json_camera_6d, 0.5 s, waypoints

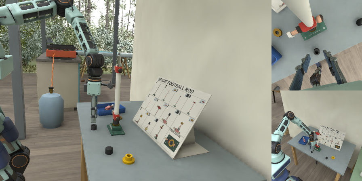R -211 130 1033, -7 97 23, 11 24 -96, 56. Base. Camera 453, 7 -97 -23
{"arm": {"position": [-0.211, 0.130, 1.033], "rotation": [0.991, 0.037, 0.126, 0.114, 0.238, -0.965], "gripper": 0.056}, "base": [0.000, 0.000, 0.000]}

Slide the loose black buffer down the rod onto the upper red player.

{"arm": {"position": [-0.214, 0.170, 1.043], "rotation": [0.991, 0.036, 0.127, 0.115, 0.238, -0.965], "gripper": 0.056}, "base": [0.000, 0.000, 0.000]}
